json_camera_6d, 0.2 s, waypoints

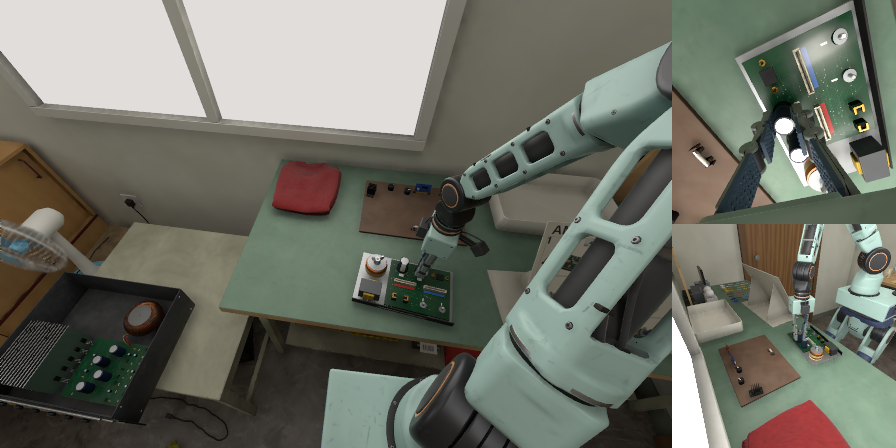R 228 111 744, -3 61 79, -40 72 -57, 24. Base. Camera 696, 0 -63 -78
{"arm": {"position": [0.228, 0.111, 0.744], "rotation": [0.916, 0.336, -0.220, -0.401, 0.720, -0.566], "gripper": 0.024}, "base": [0.000, 0.000, 0.000]}

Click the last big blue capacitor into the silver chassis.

{"arm": {"position": [0.228, 0.114, 0.746], "rotation": [0.916, 0.334, -0.221, -0.400, 0.719, -0.569], "gripper": 0.034}, "base": [0.000, 0.000, 0.000]}
